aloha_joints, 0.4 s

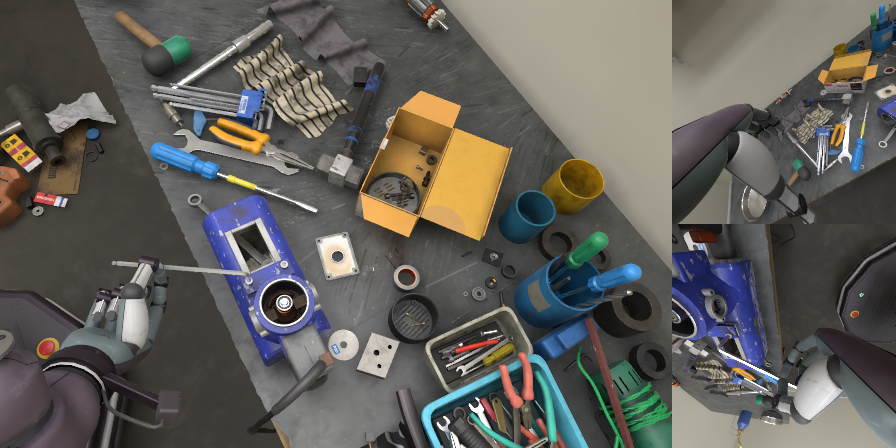R joints 18 5 20 116 31 38 107, 570 -138 146, 62 78 -9, -15 0 -99, 0, tips 17 38 121, 19 52 123, 7 38 65, -9 37 58, -23 36 52. L joints -20 11 6 82 -36 63 29, 611 174 333, 0 0 -100, -100 0 0, 114, tips 15 24 137, 21 -109 141, 4 -109 140, -13 -110 136, -28 -111 118. Torso joints 279. Camera 622 -392 690, 26 33 -91, 87 -49 7
[-0.357, 0.195, 0.104, 1.424, -0.632, 1.102, 0.506, 1.00, 0.015, 0.024, 0.137, 0.021, -0.109, 0.141, 0.004, -0.109, 0.140, -0.013, -0.110, 0.136, -0.028, -0.111, 0.118, 0.319, 0.085, 0.347, 2.016, 0.547, 0.664, 1.870, 0.00, 0.017, 0.038, 0.121, 0.019, 0.052, 0.123, 0.007, 0.038, 0.065, -0.009, 0.037, 0.058, -0.023, 0.036, 0.052, 0.279]

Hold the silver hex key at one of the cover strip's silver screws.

[-0.357, 0.194, 0.104, 1.425, -0.632, 1.102, 0.506, 1.00, 0.015, 0.024, 0.137, 0.021, -0.109, 0.141, 0.004, -0.109, 0.140, -0.013, -0.110, 0.136, -0.028, -0.111, 0.118, 0.313, 0.078, 0.348, 2.040, 0.555, 0.627, 1.867, 0.00, 0.020, 0.051, 0.115, 0.020, 0.038, 0.113, 0.007, 0.038, 0.065, -0.009, 0.036, 0.058, -0.023, 0.036, 0.052, 0.279]
